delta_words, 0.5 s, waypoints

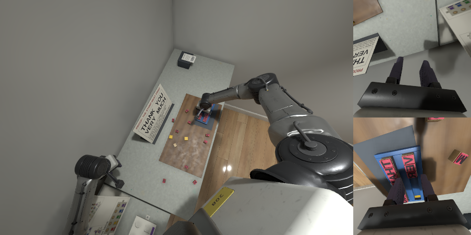R 190 895 399, 1 100 2, -91 0 42, 40. L -299 668 7, 0 100 0, -77 0 -64, 40. Base. Head -40 69. Camera 966, 0 93 36, 100 0 0

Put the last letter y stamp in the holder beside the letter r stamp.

R left 20 up 24 near 123 tipnear 1 ccw 17 L near 1 tipaway 0 B500500500
